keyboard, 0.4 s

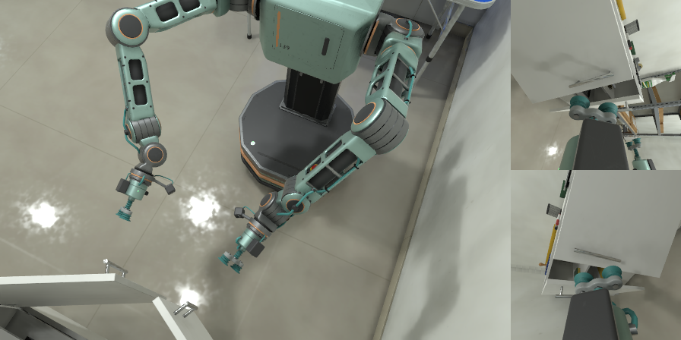R -361 979 301, -38 23 -90, -52 75 41, 40. L -67 972 171, -63 22 -74, -60 -75 29, 40. Camera 1761, 0 91 41, 100 0 0

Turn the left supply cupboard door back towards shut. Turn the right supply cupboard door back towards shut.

esc
